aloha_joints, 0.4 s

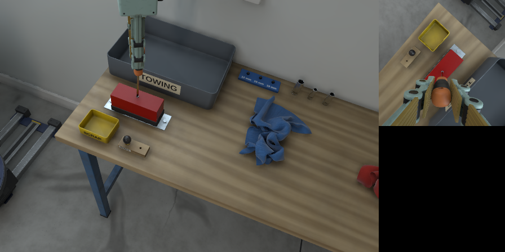R joints -26 39 89 0 52 -9, 787 370 253, 0 0 -100, -57 82 0, 32. Torso joints 167. Camera 1084 -180 825, -12 57 -81, 92 37 12
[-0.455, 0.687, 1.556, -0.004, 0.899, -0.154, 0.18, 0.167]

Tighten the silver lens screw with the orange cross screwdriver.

[-0.453, 0.690, 1.554, 0.004, 0.901, 0.500, 0.00, 0.166]
